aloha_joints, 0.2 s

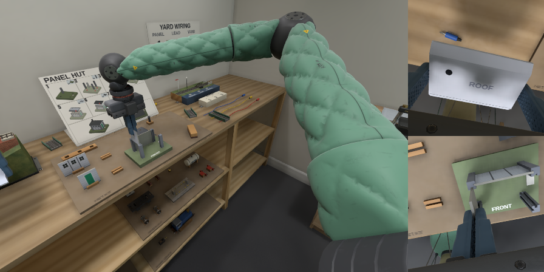R joints 114 35 -110 106 -72 80 47, 735 -88 134, -3 -1 -100, 32 -95 0, 2. L joints 100 60 -88 119 -71 99 -101, 629 274 160, -16 -5 -98, 31 -95 0, 105. Torso joints 504. Camera 139 -41 481, 72 -41 -56, -49 -87 1
[1.738, 1.044, -1.530, 2.072, -1.244, 1.724, -1.768, 0.96, 1.986, 0.611, -1.918, 1.851, -1.252, 1.404, 0.827, 0.02, 0.504]

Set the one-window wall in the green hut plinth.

[1.738, 1.044, -1.529, 2.072, -1.243, 1.725, -1.768, 0.87, 1.990, 0.615, -1.943, 1.871, -1.277, 1.364, 0.838, 0.00, 0.503]
